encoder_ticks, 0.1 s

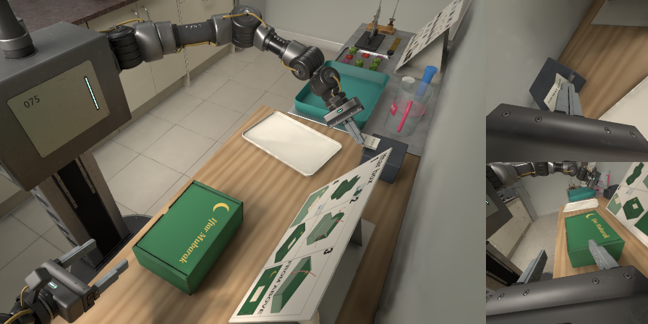R joints 42 60 -34 116 -53 35 -121, 442 -197 148, -3 96 -28, 100 3 0, 80. L joints 96 54 -118 65 -15 14 -142, 764 489 92, 76 -28 -58, -65 -34 -68, 0. Torso joints 675. Base. Camera 843 -318 724, -37 60 -71, 85 52 0
2529,2730,1657,3368,1448,2450,667,80,3145,2662,708,2782,1879,2211,438,0,675,0,0,2048

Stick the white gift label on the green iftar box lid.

2526,2732,1659,3372,1450,2451,667,80,3162,2672,714,2787,1867,2217,446,0,676,0,0,2048
